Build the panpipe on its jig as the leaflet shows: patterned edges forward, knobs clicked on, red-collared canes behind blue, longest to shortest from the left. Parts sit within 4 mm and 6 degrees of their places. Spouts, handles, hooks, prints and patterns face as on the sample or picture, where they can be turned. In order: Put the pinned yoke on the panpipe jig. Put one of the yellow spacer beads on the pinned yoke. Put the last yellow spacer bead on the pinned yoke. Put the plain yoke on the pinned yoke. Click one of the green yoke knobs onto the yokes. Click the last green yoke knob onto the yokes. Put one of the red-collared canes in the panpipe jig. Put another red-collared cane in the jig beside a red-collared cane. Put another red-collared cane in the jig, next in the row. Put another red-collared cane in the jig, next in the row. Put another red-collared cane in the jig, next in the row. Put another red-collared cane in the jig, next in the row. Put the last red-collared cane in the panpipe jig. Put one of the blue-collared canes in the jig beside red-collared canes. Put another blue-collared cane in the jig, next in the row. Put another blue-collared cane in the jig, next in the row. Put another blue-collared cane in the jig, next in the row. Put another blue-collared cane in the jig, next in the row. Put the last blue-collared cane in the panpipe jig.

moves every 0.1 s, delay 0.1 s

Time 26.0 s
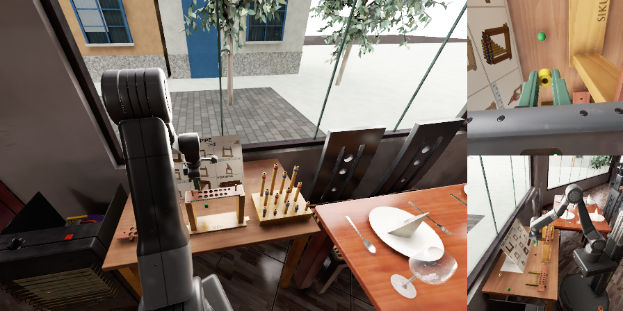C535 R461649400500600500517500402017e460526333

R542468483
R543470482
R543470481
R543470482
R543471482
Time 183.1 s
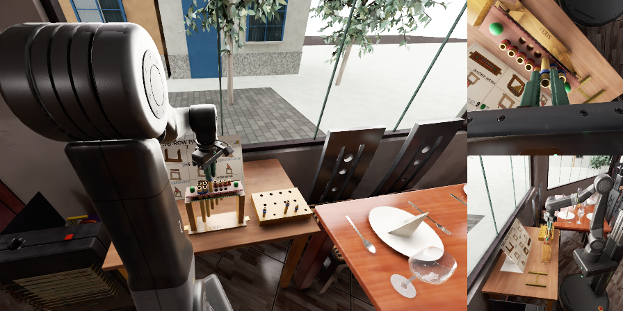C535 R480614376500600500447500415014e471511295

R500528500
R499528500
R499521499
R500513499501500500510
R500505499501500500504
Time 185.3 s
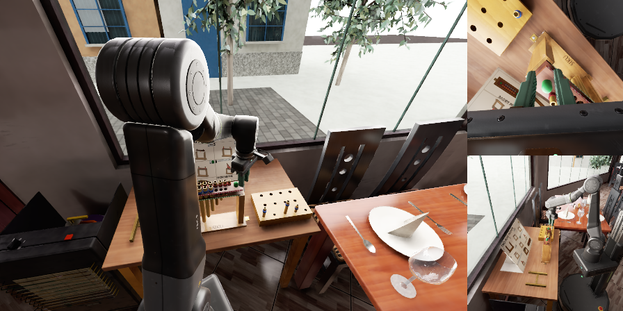C535 R511624379499600500447500415025e480515310

R554514505
R554514505500499499500
R554514505
R553516505
R550520505
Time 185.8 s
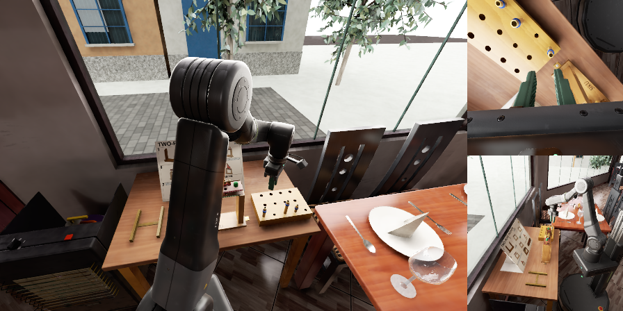C535 R540632382499600500448499415025e495522323

R540529504
R528536502
R514532501
R504522500
R500510499
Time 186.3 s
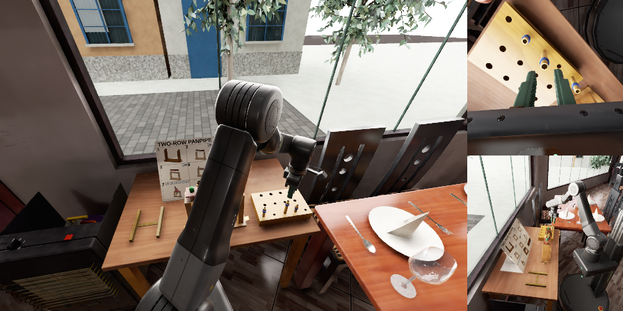C535 R562648385499600500448499414025e509533334

hold
hold
hold
R499505500
R499512500
R499517500
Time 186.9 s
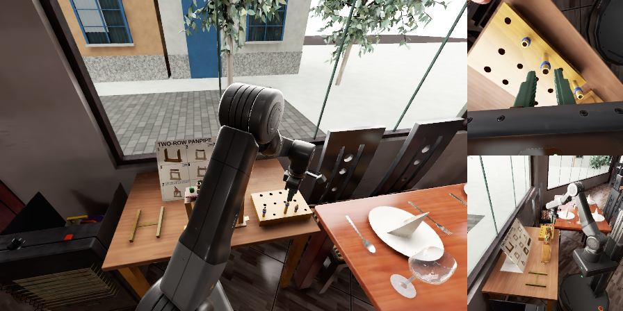C535 R562652385500600500448500415025e510534335

R499518499500499500500
R499516499
R500512499
R500506499
hold
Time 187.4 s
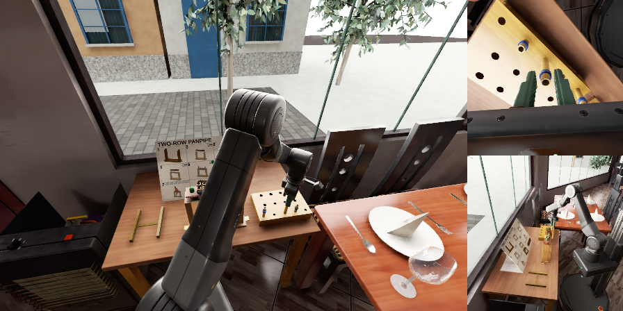C535 R562660385500600500449500414025e512538339

hold
R499499500500500500485
hold
hold
hold
hold
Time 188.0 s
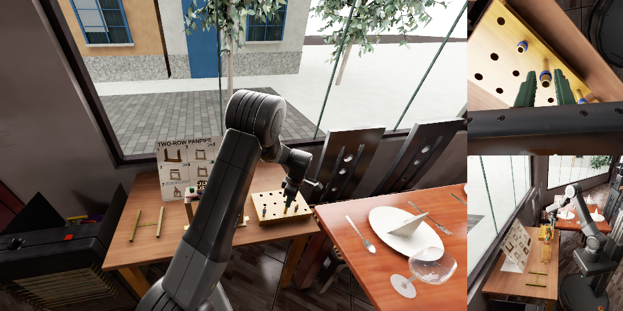C535 R562661385500600500449500414016e512539339

R500499499500500500495
hold
hold
R499499499500500499504
hold
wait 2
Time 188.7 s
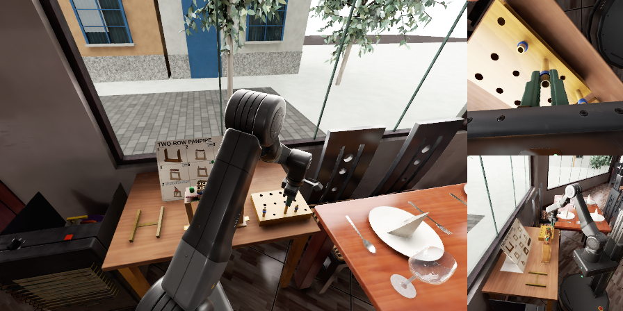C535 R562661385500600500449500414013e512538339

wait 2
R500491499
R500480499
R499470500
R499464500
R497457499
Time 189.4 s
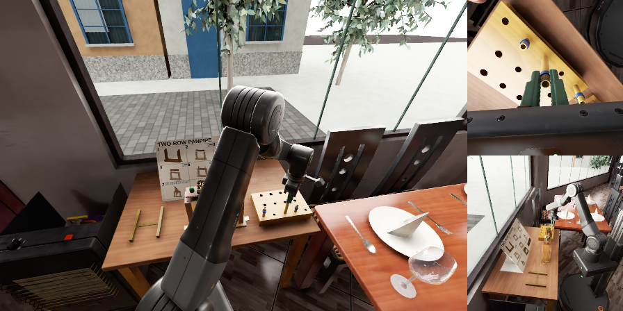C535 R562654385500600500449500414013e510535336

R493452498
R484450498
R476451497
R467455496
R460461495
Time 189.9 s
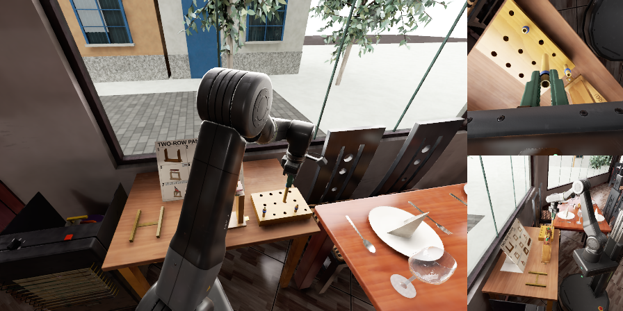C535 R556629384501600500449500414013e500525325

R454467495
R451470495
R451471494
R451471494
R451472494
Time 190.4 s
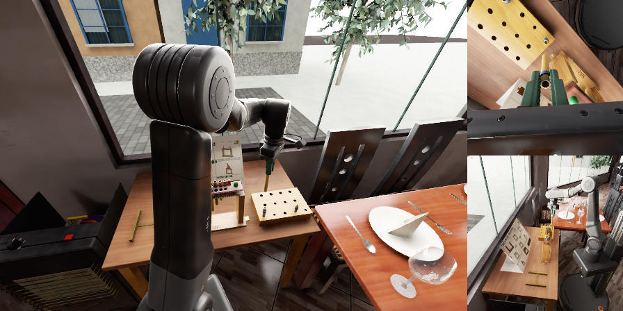C535 R532611382501600500449500414013e485515310

R450472494
R450472494
R451471494
R451472495
R451476495
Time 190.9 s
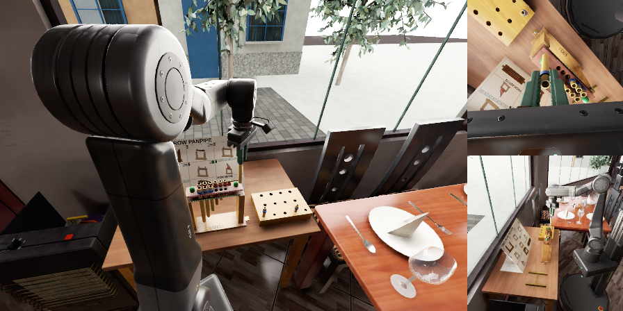C535 R506596379501600500449500414013e475511295

R455492495
R463510496
R478519498
R492519500
R499511500
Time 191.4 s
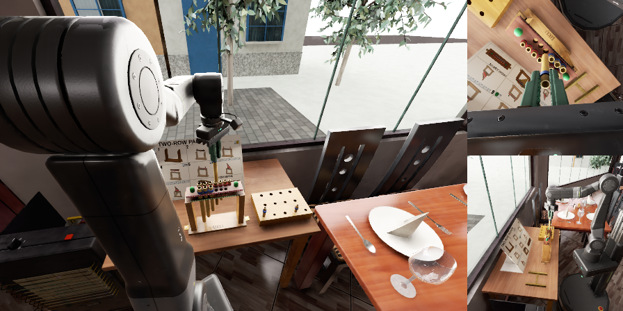C535 R486594377501600500449500414013e472510289

R500504499
hold
hold
R500507500
R500514499
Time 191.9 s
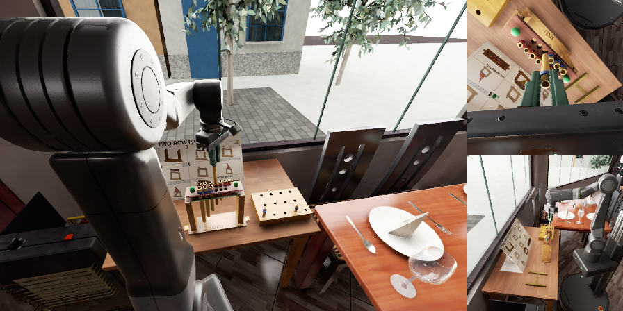C535 R485597377500600500449500414013e472510290

R500517499
R500516499
R500513500
R499509499
R499505499
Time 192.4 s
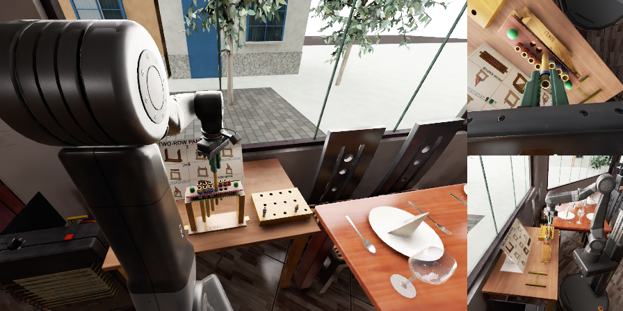C535 R486605377500600500449500414013e472511293

hold
hold
hold
R500504499
R500509499
R500512500
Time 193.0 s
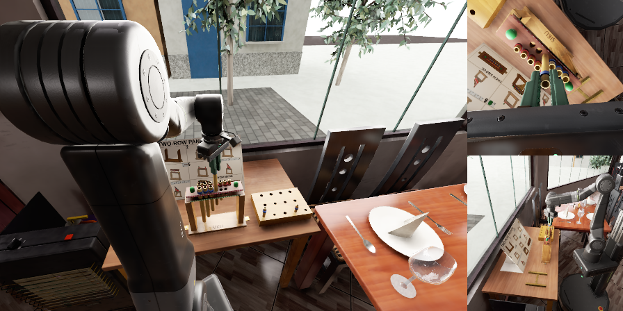C535 R485607377500600500449500414013e472511293

R500513500
R499513499
R499512499
R500512499
R500513500
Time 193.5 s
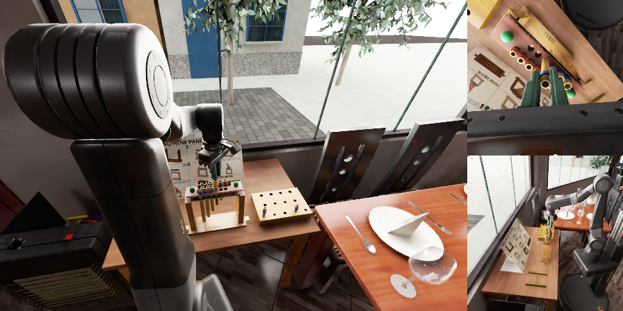C535 R485614376500600500449500414013e471511297

R500513499
R499514499
R499519499
R500523500
R500520500
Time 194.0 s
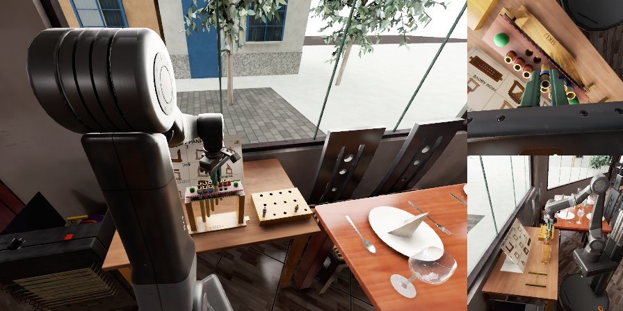C535 R485623377500600500449500414013e471512301

R500513500501500500510
R500506499501500500504
R500502499
hold
R499499499
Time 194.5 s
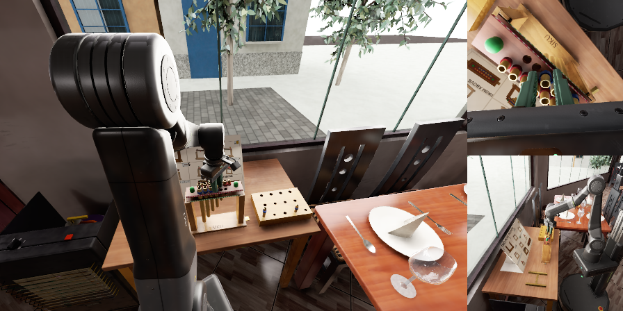C535 R486629377500600500449500414023e471513305

hold
hold
hold
R500492500
R501482500
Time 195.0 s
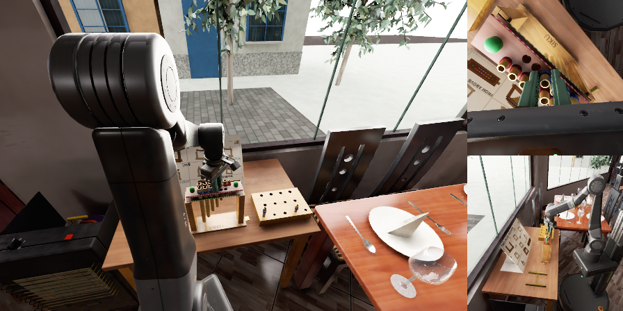C535 R485629376500600500449500414017e471513305

R505470499
R513465499500500500507
R528479501
R542499503
R548515504
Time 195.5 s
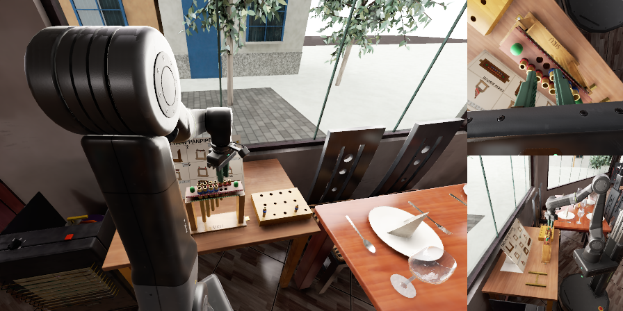C535 R494617377500600501449501414024e473512299

R548521503500499500500
R547523502
R547523503
R545526503
R542530502
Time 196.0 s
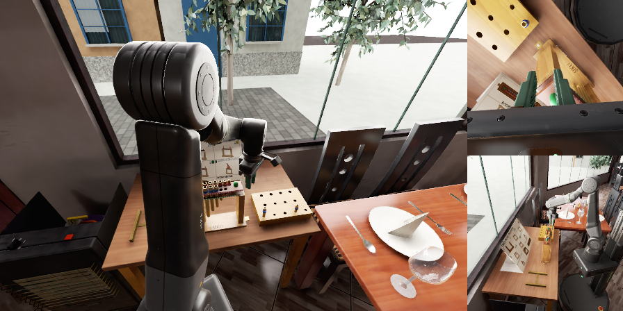C535 R517627379499600500450500414024e482515312

R537535502
R530541501500499499500
R520544501
R511542501
R505532500
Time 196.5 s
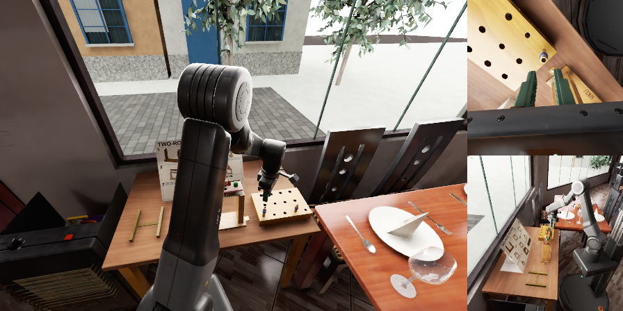C535 R536649380500600500450500413024e494524327

R501520499
R499509498
hold
hold
R500499500
hold
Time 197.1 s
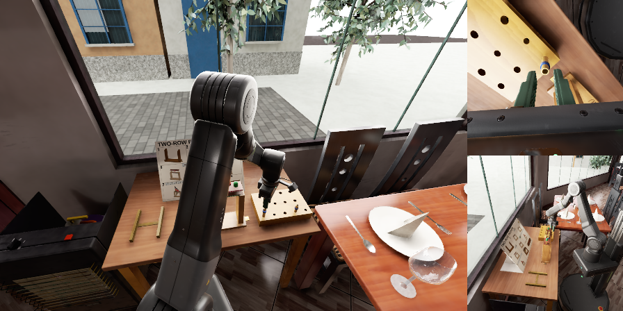C535 R537657380500600500450500413024e497528333

hold
R499505499
R499511500
R500516500
R500518500
R500516499
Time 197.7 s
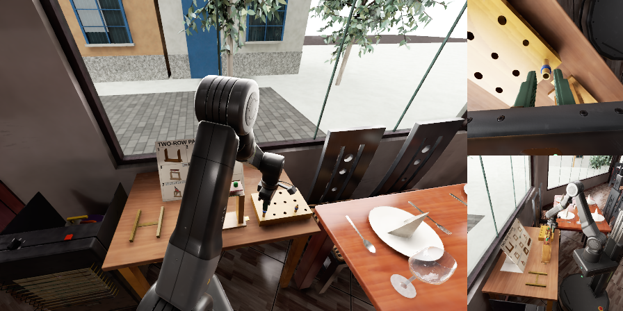C535 R537663380500600500450500413024e499531336

R499512499
R499506499
hold
hold
R500499499500500500485
hold
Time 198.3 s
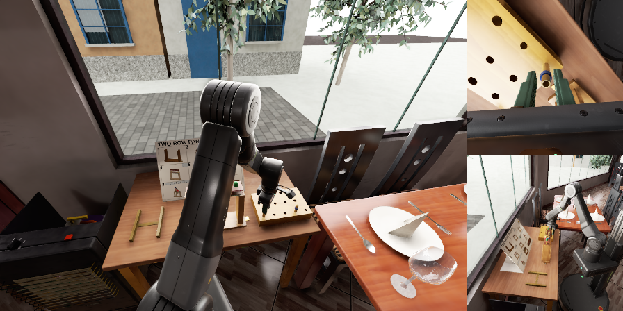C535 R537667380500600500450500413024e500533339

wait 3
R499500499500500500496
hold
hold
R499492500
R499483500
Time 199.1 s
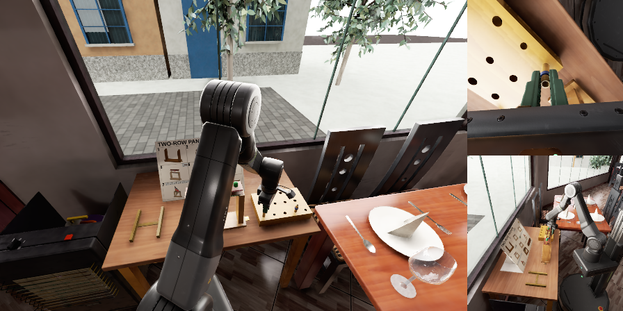C535 R537667380500600500450500413012e500533339

R500474500
R500468499
R500462499
R499458499
R497454499
